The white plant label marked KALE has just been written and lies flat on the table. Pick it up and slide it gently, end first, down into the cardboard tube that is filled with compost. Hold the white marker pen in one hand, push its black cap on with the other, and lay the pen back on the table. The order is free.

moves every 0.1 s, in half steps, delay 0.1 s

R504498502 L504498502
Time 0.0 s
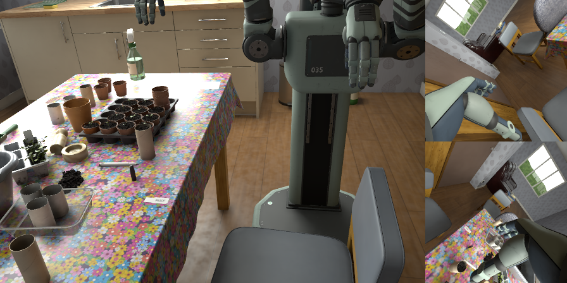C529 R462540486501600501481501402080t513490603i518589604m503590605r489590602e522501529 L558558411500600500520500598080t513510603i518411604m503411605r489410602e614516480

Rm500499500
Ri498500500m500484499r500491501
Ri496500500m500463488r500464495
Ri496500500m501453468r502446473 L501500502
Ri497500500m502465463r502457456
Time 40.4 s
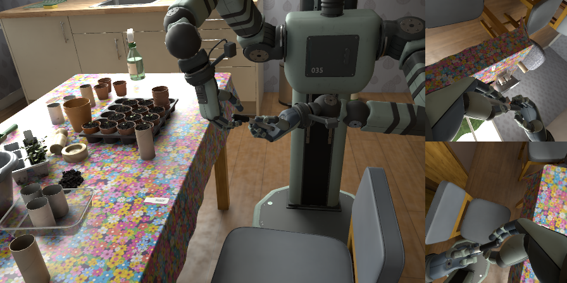C529 R507587436570557544469579447019t513523604i520555606m505555605r492534556e501522499 L518594441426446460559419500003t513469605i520455606m505452605r491464549e637611457

hold
hold
hold
Rt500503500i500495500m500497500
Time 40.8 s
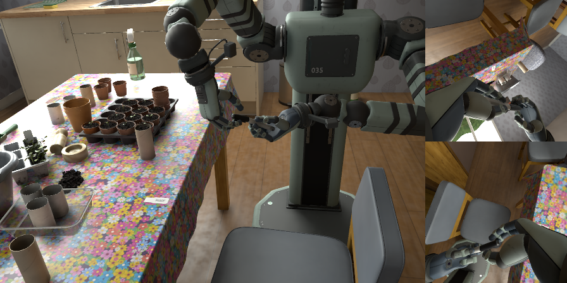C529 R507587436570557544469579447019t513523604i520555606m505555605r492534556e501522499 L518594441426446460559419500003t513469605i520455606m505452605r491464549e637611457

Rt500504500i500494500m500495500
Ri500494500
Rt500503501i500493500m500495500
Rt500503500i500494499m500495500
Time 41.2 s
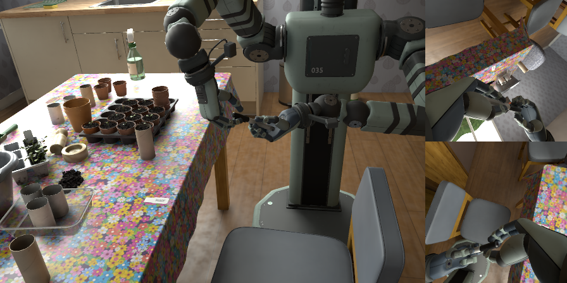C529 R507587436570557544469579447011t513526604i520549606m505551605r492534556e501522499 L518594441426446460559419500003t513469605i520455606m505452605r491464549e637611457

Rt500504500i500493499m500495500
Rt500501500i500496500m500499500
Rt500506498i499498499m500498498r500500499
Rt501511496i498497498m500497497r500500497 Lt499492497i500503499
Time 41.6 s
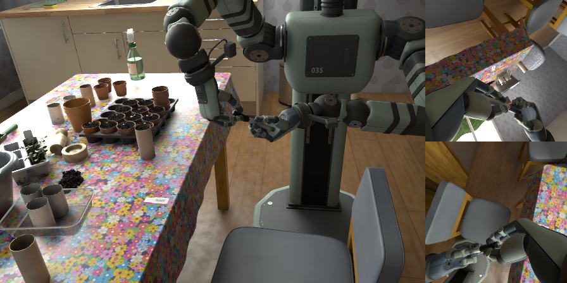C529 R507587436570557544469579447006t513527605i521544606m505548606r492534556e501522499 L518594441426446460559419500003t513469605i520455606m505452605r491464549e637611457

Rt501511496i498496497m500495497
Rt501512497i499496498m500494498
Rt501511497r500500498 Lt500493498i499502499
Rr500500498 Li499501499m500505498r500500501
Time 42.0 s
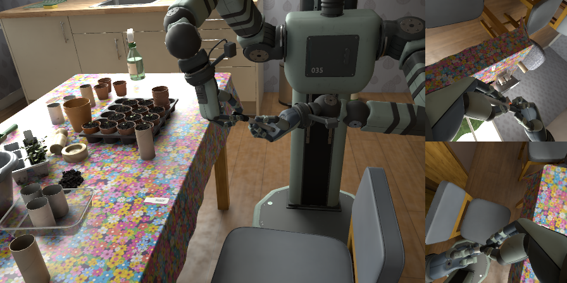C529 R507587436570557544469579447004t513530604i520544606m505548605r492534553e501522499 L518594441426446460559419500003t512469605i521456606m505452605r491464549e637611457

Rt501510497m500493497r500500498
Lr500501501
R504498502499500503500i499494498r500500498
R506494501497500507500
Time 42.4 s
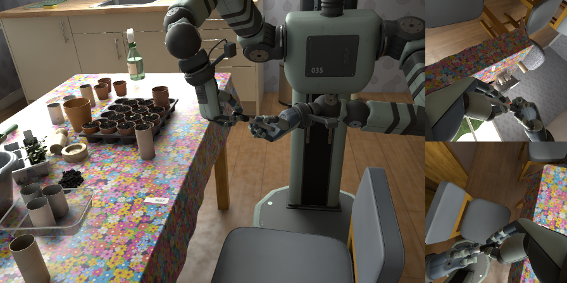C529 R507587436570557544469579447004t513529604i520544606m506548606r492534551e501522499 L518594441426446460559419500003t512470605i520455605m505452605r491465550e637611457

R508490502495498510500
R509488504494496513500i498495498r500501498
R511488502494496513500
R511488502494496513500
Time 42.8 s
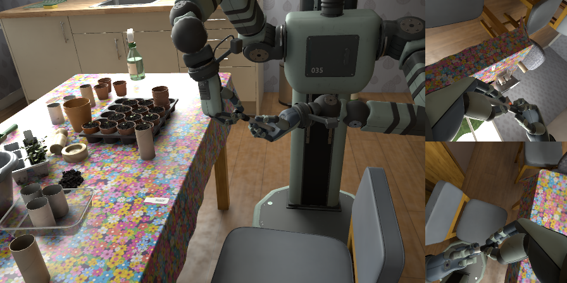C529 R508586436564564543464574443003t513529604i520543606m506548606r492535549e507518500 L519594441426446460560420500003t512470605i520455605m505453605r491465550e637611457

R511488502494496513500
R511488502496496512500t502510497r500501499 Lt501491498
R509492504496498509500 Lt501492498
R509494504496498509500
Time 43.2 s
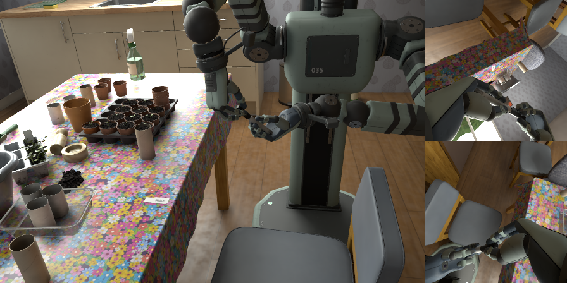C529 R510584436556571542459568440004t513529604i520544606m506548606r492536547e514515501 L519594441426446460560420500004t512471605i520455605m505453606r491465550e637611457

R508496505 Lt500491498
R508500505 Lt500490497
R508502505 Lt501489497i500502500r500499499
R506502506
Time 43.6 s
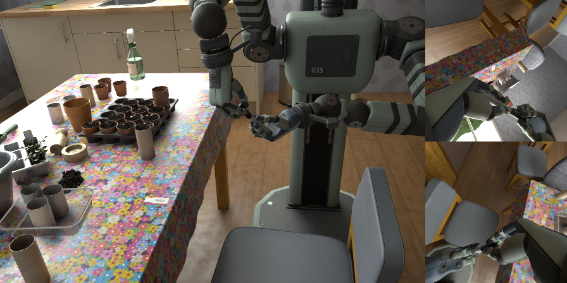C529 R510584436554574541457566439004t513529604i520543606m506548606r492536547e517514502 L519594441427445460560420500004t512471605i520456605m505453605r491465550e637611457

R506502506
R507502503500498500500
hold
R505500504
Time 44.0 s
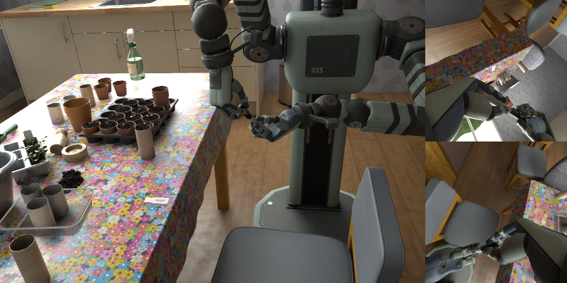C529 R510584436553574541457566438003t513529604i520543605m506548606r492536547e517514501 L519594441426445460560420500003t512471605i521456606m505453605r491464549e638611457

hold
R505502504
R503504505
R502504503i499496499
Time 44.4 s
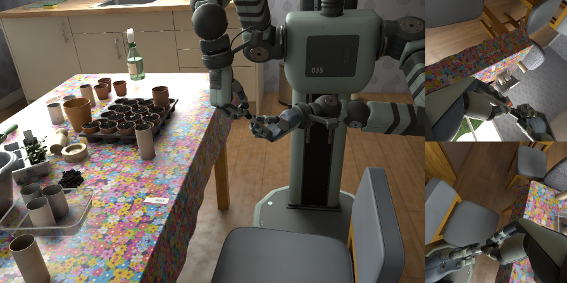C529 R510584436553574541457566438003t513529604i520543605m506548605r492536547e517514501 L519595441426446460560420500003t512471605i521456606m505453605r491464549e638611457

hold
R505502504
hold
hold
Rt502508498i500500499m499493497
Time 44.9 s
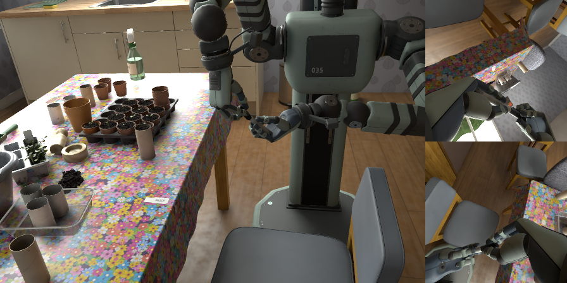C529 R510585436553574542457566438004t513529604i520544606m506548605r492536547e517514501 L519595441426446460559420500003t513470605i521456606m506453605r491464549e638611457

Rt500493502i503519502m500504500r500499504
Rt499471501i504542498m501529500r499501526
Rt500449492i501556489m501547495r497529548
Rt499453487i497547483m498554485r497566540
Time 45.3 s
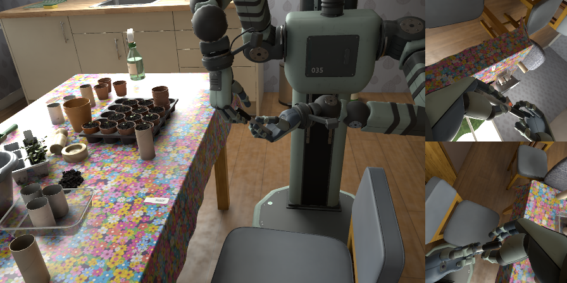C529 R511585436553574542457566438061t513504606i524582605m506574606r491536574e517514501 L519594441426446460559420500003t513469605i521455606m506452606r491464549e637611457

Rt499467485i495525487m497536485r498569517
R501498502t500483488i495509493r501546495
Ri497505496m499506496
Rr501510494
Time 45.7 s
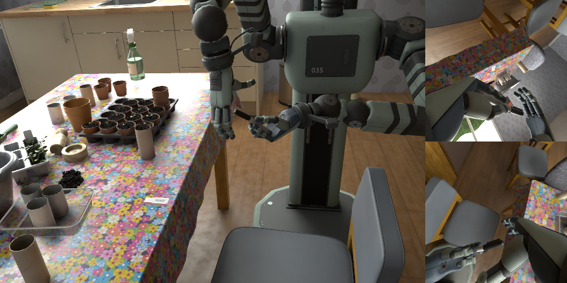C529 R511585436553574542457566438080t513470590i518608592m504610592r490605591e517514501 L518594441426446460559419500003t513469605i521455606m506452606r491464549e637611457

R501502502497502502500
R503508501490504506500t500499499 Lt501492497
R504514500484508512500 Lt501493498i499502499
R503518498481510515500 Lr500501501
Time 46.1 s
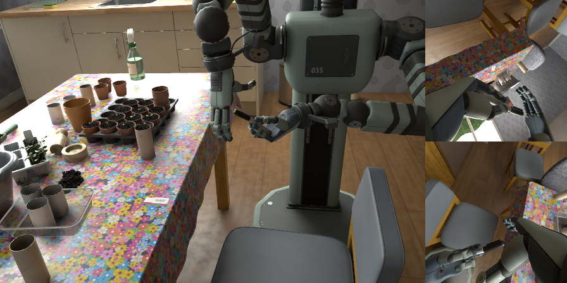C529 R511587436551579535452560436080t513469589i517610590m504610591r490611588e521512503 L518594441426446460559419500003t513469605i521455606m506452606r491464549e637611457

R505520497478510514500 Lt500493498
R503522498477510517500
R506524501479508516500
R512524507484506512500
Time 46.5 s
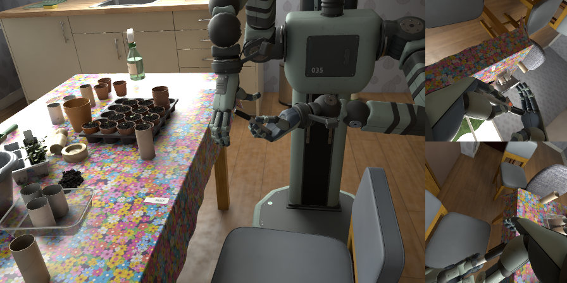C529 R511593435543588518441543431080t513469589i517610590m504611591r490611588e531509505 L519594441426446460559420500003t513469605i521455606m506452606r491465550e637611457

R514520507490504506500
R514516507
R513512509498502501500
R510508508
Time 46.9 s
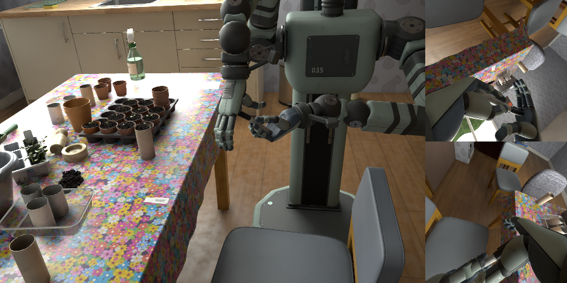C529 R514597436541590513438537431080t513469589i517610590m504611591r490611588e536509506 L519594441426446460559420500003t513469605i521455606m506452606r491465550e637611457

R510504508
R509502506
R510500505
R510502505
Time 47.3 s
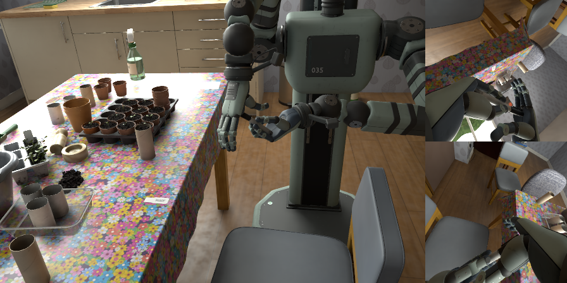C529 R515597437540591512438537431080t513469589i517610590m504611591r490611588e537509506 L519595441426446460559419500003t513469605i521455606m506452606r491465550e637611457

R509504506 Lt500492497i499503499
R510508508 Lt500491497m499506497
Lr500499499
hold
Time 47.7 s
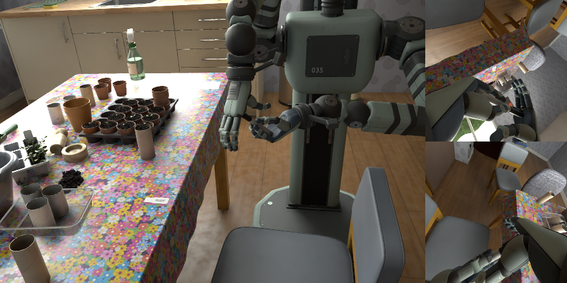C529 R516598437540591512438537431080t513469589i517610590m504611591r490611588e537509507 L519595441426446460559419499002t513469605i521455606m505453605r491465550e638611457

R508506505
hold
hold
R507508507
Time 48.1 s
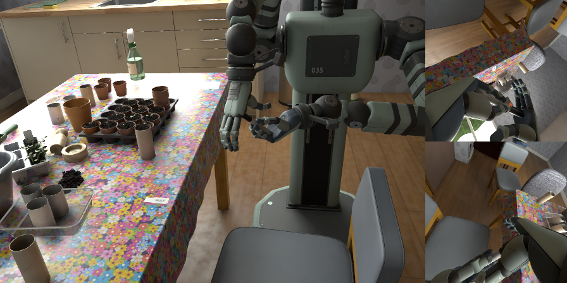C529 R516598437541591512438537431080t513469589i517610590m504611591r490611588e537509507 L519595441426446460559419499002t513469605i521455606m505453605r491464549e638611457

R510512508
R511514510
R512516511
R515518512
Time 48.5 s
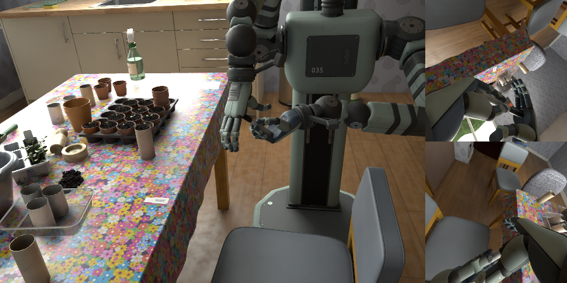C529 R516599437540591512438537431080t513469589i517610590m504611591r490611588e538509507 L519596441426447460559419499002t513469605i521455606m505453605r491464549e638611457

R515520512
R516522514 Li499505499m500504499
R518522513
R519524514
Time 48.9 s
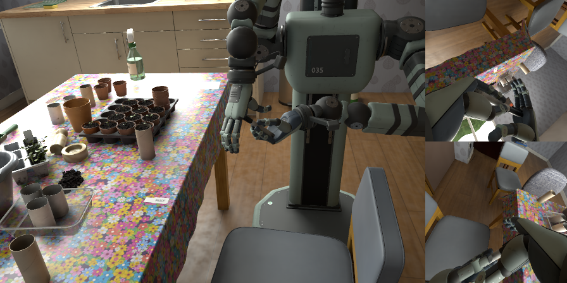C529 R517600438540591512438537431080t513469589i517610590m504611591r490611588e538509506 L520597442425447460558419499002t513469605i521456606m505452606r491464549e639612457

R520526516
R522526517
R522526517
R522526517
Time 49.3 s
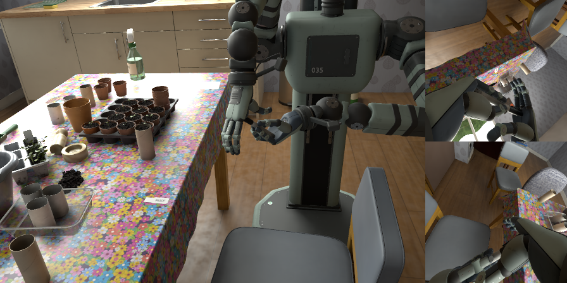C529 R517601438540591512438537431080t513469589i517610590m504611591r490611588e538509506 L520598442425447460558418499001t512468604i521456606m505452606r491464549e639612457

R522528517
R524528515
R525528517
R526528519
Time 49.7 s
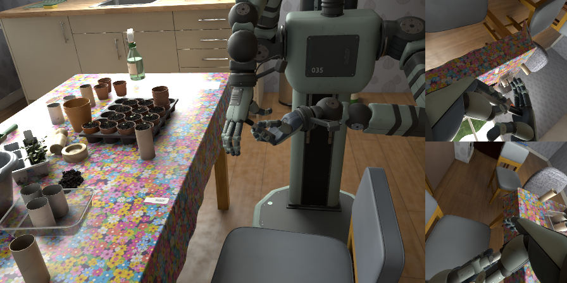C529 R517602439540591512438537431080t513469589i517610590m504611591r490611588e538509506 L520598442425448460557418499001t513468604i521456606m505452606r491464549e639612458

R501498502500500500500 L501498502500500500500
hold
hold
hold
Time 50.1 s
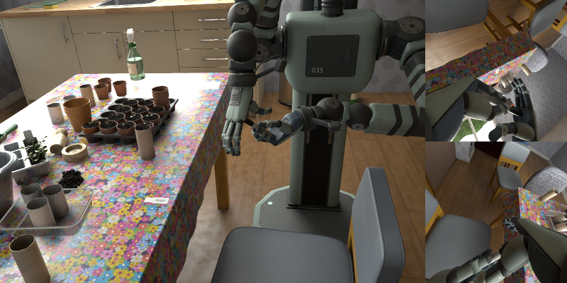C529 R517602438541591512438537431080t513469589i517610590m504611591r490611588e538509506 L520599442424448460557418498002t513468604i521456606m505452606r491464549e640612457

hold
hold
R496490498
R487478491
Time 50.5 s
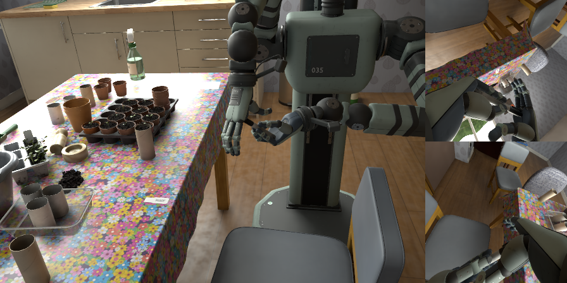C529 R517601438540591512438537431080t513469589i517610590m504611591r490611588e538509506 L520598442425448460557418499002t513468604i521456606m505452606r491464549e639612457

R478466483
R470458479
R467454478
R470456479
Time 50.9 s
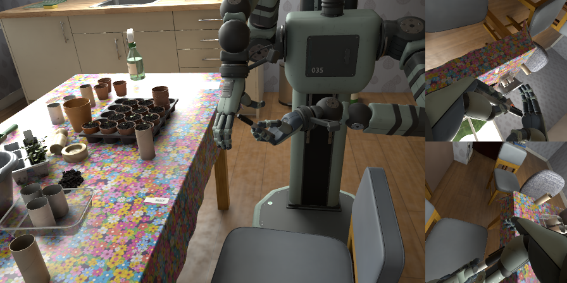C529 R511593434540591512438537431080t513469589i517610590m504611591r490611588e533509506 L520598442425448460557418499002t513468604i521456606m505451606r491464549e639612457

R481474489
hold
R501498502
hold
hold
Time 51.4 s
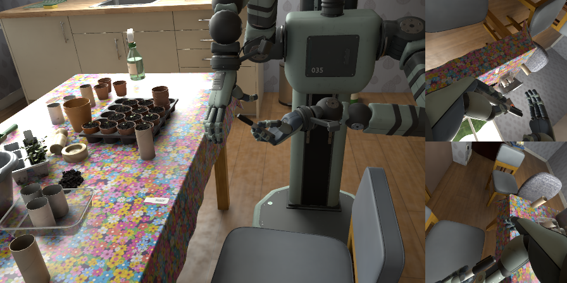C529 R508590432540591512438537431080t513469589i517610590m504611591r490611588e531509506 L520598442425448460557418499002t513468604i521456606m505451606r491464549e639612457

Rt500502502i499497503m500494502r500499501
Rt501507507i498492507m499468506r499483507
Rt500514511i496485511m500438492r500443503
Rt500517512i496480512m502437472r501430481
Rt500514508i497487507m503460466r502446460
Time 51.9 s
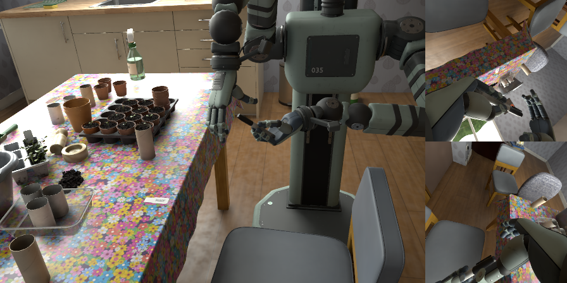C529 R508590432540591512438537431080t513481599i514597600m503551585r490557591e531509506 L520598442425448460557418499002t513468604i521456606m505451606r491464549e639612457

Ri499492503
Rt500504501i500498501m500496492
Rm500499498
hold
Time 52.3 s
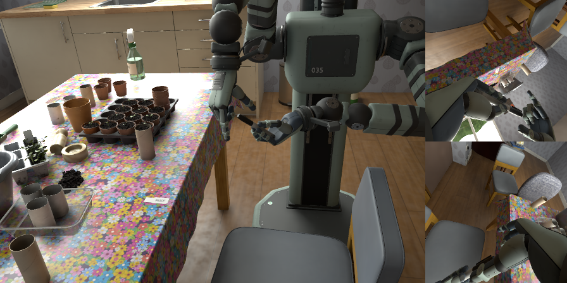C529 R508590432540591512438537431060t513490603i513589604m505536563r491534556e531509506 L520598442425448460557418499002t513468604i521456606m505451606r491464549e639612457

R500498504499502498500t500507501i500492501
R495496508497508492500t500510499i500489498
R491494513495516484500t500512494i500490495
R487494518494520480500t500512489i500492491
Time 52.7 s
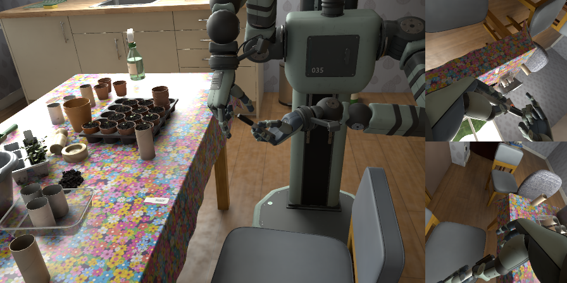C529 R507589433547588507436539434044t513500602i513578602m505537563r491534556e528508508 L520598442425448460557418499002t513468604i521456606m505451606r491464549e639612457

R487494520494522475500t500511488i500492489
R485494521493526474500t500511492i500491492
R483492522493528474500t500511496i500490495
R483492522492528472500t500506499i501493499
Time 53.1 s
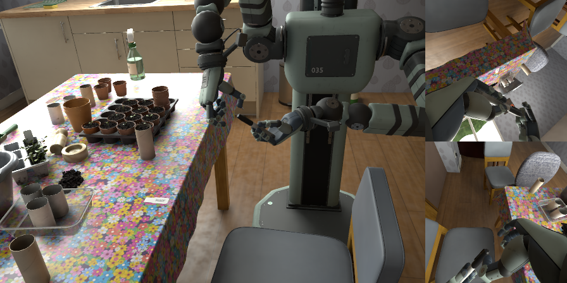C529 R505588436561579495433548443027t513512591i513568592m505537563r491534556e521507513 L520598442425448460557418499002t513468604i521456606m505451606r491464549e639612457

R485492521492526472500t500504499i500499499m500500499r500500499
R486494523492526472500t500497500i500499500
R486494523493528474500t501500500i500497500
R486494523493528474500t500501500
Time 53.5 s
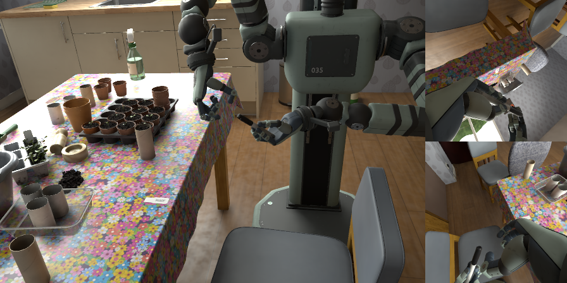C529 R502586440573564476434559454021t514516590i513564591m505537562r491534555e511506521 L520598442425448460557418499002t513468604i521456606m505451606r491464549e639612457

R488496522492526472500t500503500i500497500
R492498521493526471500t499501500i500498500e481504519
R503504519493526474500t500499500i500499500e506498501
R525516513493522478500t500499500e513496487
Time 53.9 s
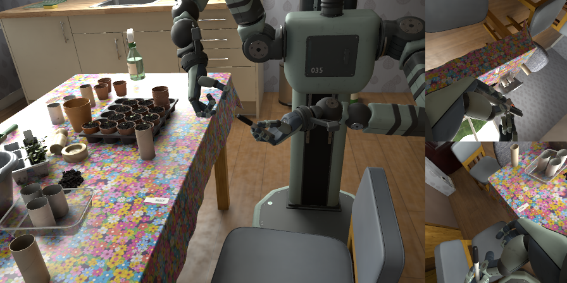C529 R499586444578543455440572465018t513517590i514560591m505537562r491534555e505506528 L520598442425448460557418499002t513468604i521456606m505451606r491464549e639612457

R542526506496516483500t500502499i500497499e517498475
R547530499497508492500t500502500i500500501e526500462
R544530495t500502500i500498500e530502457
R539524494500500500500i500501500
